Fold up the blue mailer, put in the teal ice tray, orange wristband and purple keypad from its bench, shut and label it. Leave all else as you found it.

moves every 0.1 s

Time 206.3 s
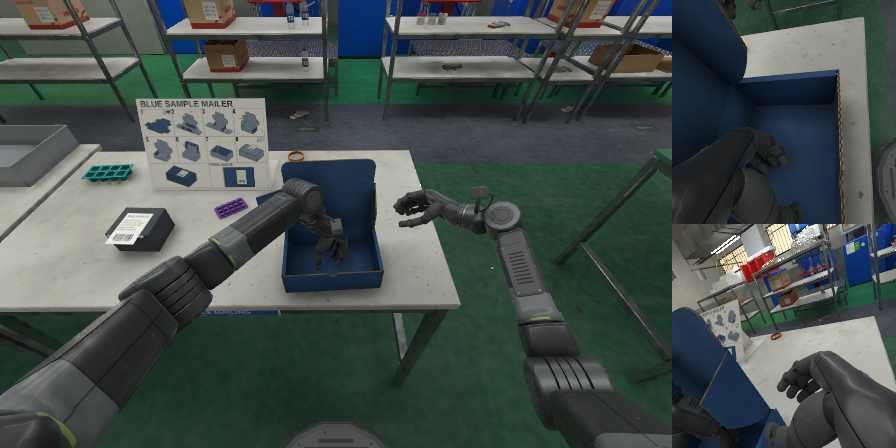C547 R542625375415552497492492599040t515519624i521575625m504575626r488576622l473578610e586618276 L494652358482592465426464443051t515483624i521422625m503411628r487417623l472420609e437597303 E500546

R500497475498489484500 L479458484507507496500m500500499r500504499
R499496474498489483500 L475452482509508493500m500510498r500505499
R499496475498490484500 L473455484507505491500m501511498
R500496476498490484500 L471464490504498489500
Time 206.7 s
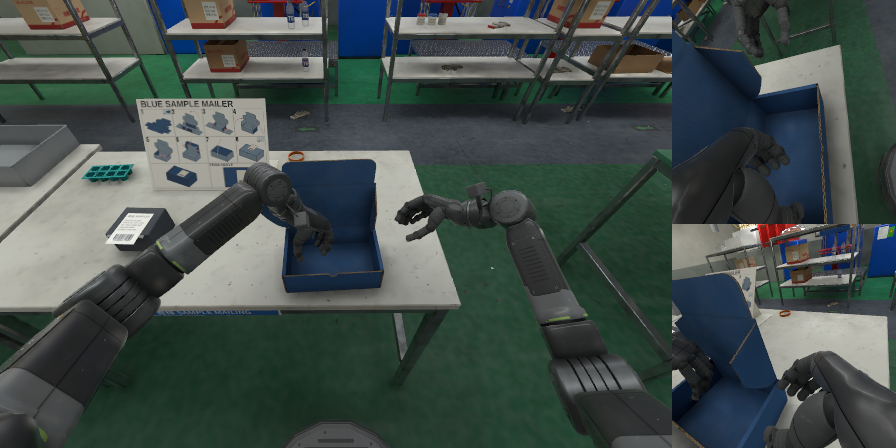C546 R543625364431571484476499597045t515517624i521577625m504577626r488578622l473579610e594614275 L485633353489597479418479447047t515484624i521422625m504420626r488422622l472420609e418596299 E500546

R499498477498489484500 L470476496500491488500m500504499
R497498478498489483500 L470484500498487487500
R493499478499490483500 L472487502497487487500
R489499480500490484500 L473489501497487487500
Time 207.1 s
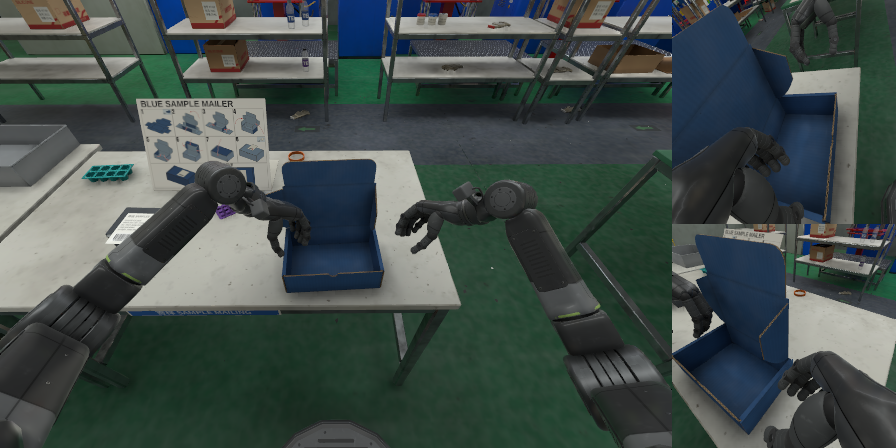C546 R542625354453584473463508592045t515517624i521577625m504577626r488578622l473579610e599610276 L474627353511597476426492433046t515483624i521422625m504423625r488422622l472420609e405597290 E500546

R485500481501490484500 L473490501497486488500t500498500i500503500m500503500r500503500l500502500
R480500483502490483500 L473492503496486488500t501497500i500502500m500501500r500504500l500504500
R476502483502491483500 L472494505496486488500t501484498i500508499m500504499
R474502485503491484500 L472498506496487489500t500498500i500502500m500502500
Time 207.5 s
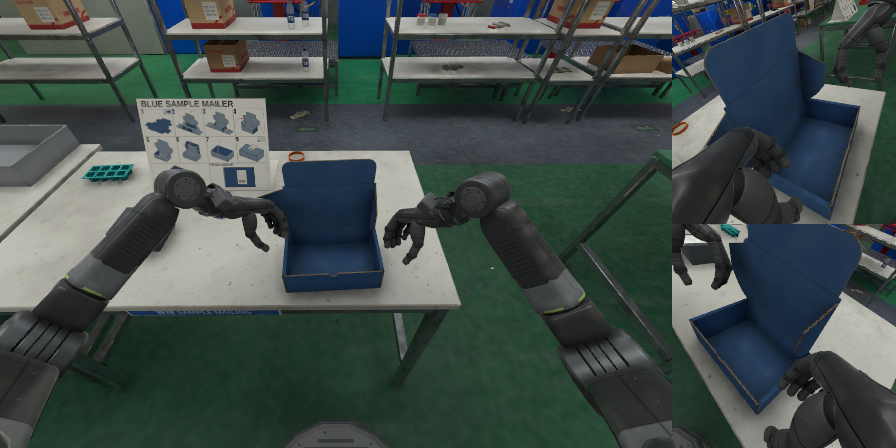C546 R535626347479593471453517587045t515517624i521577625m504577626r488578622l473579610e598608280 L463624355533591476441500420033t515475623i521428625m504426625r488426622l472424609e397599282 E500546

R473503486503491484500 L472500507495487489500t501490498i500506499m500504499
R469502487503490483500 L472501508495486489500t500506501i500498500m500500501
R464502489503490484500 L472501509495486489500
R456502498502489486500 L472502509495486490500i500497501
